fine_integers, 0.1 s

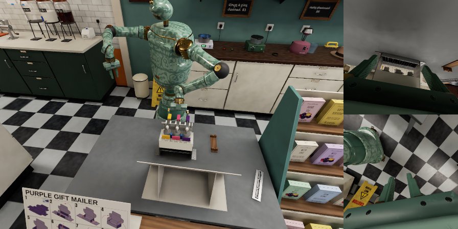R 459 -137 235, -1 0 -100, 100 1 -1, 30. L 305 456 100, 46 44 -77, -70 72 -1, 110. Base. Camera 835 1062 858, -47 -59 -66, -79 62 1
45947,-13684,23527,-22083,-22248,70,2982,30491,45647,10000,-9399,23003,3226,11000,0,0,0

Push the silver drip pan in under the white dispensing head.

done
